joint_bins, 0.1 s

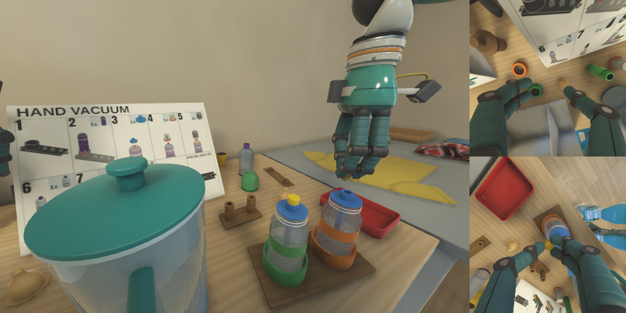R joints 96 71 -83 112 100 -80 -104, 424 -220 953, -5 1 -100, -96 28 6, 7, tips 0 -13 146, 12 11 147, -12 11 147. L joints 109 86 -106 104 -76 72 -54, 450 360 965, 0 1 -100, 1 -100 -1, 50, tips 0 34 145, 12 -33 147, -12 -33 147. Torso joints 472. Base. Head -5 21. Camera 200 -9 1062, 93 -9 -35, -10 -100 0

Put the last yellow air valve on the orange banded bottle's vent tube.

127 131 129 135 128 130 131 0 128 128 128 128 128 128 128 128 128 128 128 128 128 128 128 128 101 128 128 128 128 128 128 128 128 128 128 128 128 128 128 128
